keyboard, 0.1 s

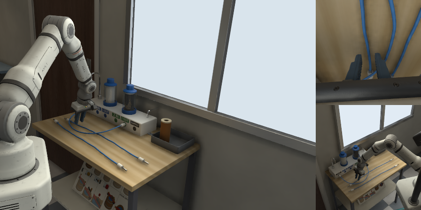R -377 581 1309, -25 95 18, -57 1 -82, 25. Camera 616, 3 33 94, 100 -8 0

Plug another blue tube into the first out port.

> a1 f5 w1
